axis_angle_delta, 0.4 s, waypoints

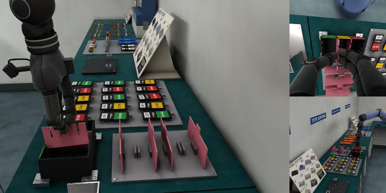R 513 -410 111, 9 11 -99, 19 97 12, 0, tips 0 -10 175, 15 10 177, -15 10 177. Camera 535 -1007 416, 25 89 -39, 96 -27 0

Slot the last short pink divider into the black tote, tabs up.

position: 0.4 -0.2 -0.7; rotation: 0.19 0.98 0.00 3.2; thumb: 0.0 1.1 -0.5; index: 0.0 -0.8 -0.4; middle: 0.0 -0.8 -0.3
